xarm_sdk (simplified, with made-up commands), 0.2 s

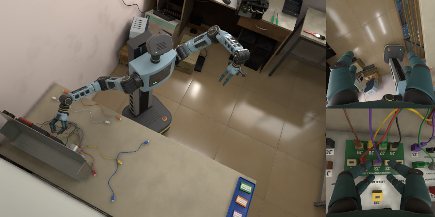R -34 -766 152, 47 -71 -52, 83 55 1, 33, tips 18 -26 131, 19 24 131, -19 22 131, -19 -22 131. L 454 298 461, 0 0 -100, 0 -100 0, 112, tips 19 66 131, 19 -66 131, -19 -66 131, -19 66 131. Base. Camera 812 -699 1730, -31 35 -89, 63 77 8
right.set_servo_cartesian([-33.9, -766.0, 152.4, 179.2, 58.4, 122.8])
right.set_gripper_position(253)
right.move_thumb(18.2, -25.6, 130.6)
right.move_index(18.6, 23.8, 130.9)
right.move_middle(-18.6, 21.8, 130.5)
right.move_ring(-18.6, -21.9, 130.9)
left.set_servo_cartesian([454.1, 298.2, 460.7, -179.9, 0.1, 0.1])
left.set_gripper_position(850)
left.move_thumb(18.6, 66.1, 131.0)
left.move_index(18.6, -66.1, 131.1)
left.move_middle(-18.6, -66.1, 131.1)
left.move_ring(-18.6, 66.1, 131.0)
base.move(0.0, 0.0, 0.0)

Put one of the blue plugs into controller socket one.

right.set_servo_cartesian([-37.6, -691.6, 165.5, 180.3, 57.6, 136.8])
right.move_thumb(18.2, -24.4, 130.6)
right.move_index(18.6, 24.7, 130.8)
right.move_middle(-18.6, 23.7, 130.7)
right.move_ring(-18.6, -24.9, 130.6)
left.set_servo_cartesian([453.5, 298.9, 460.7, -180.0, 0.1, 0.1])
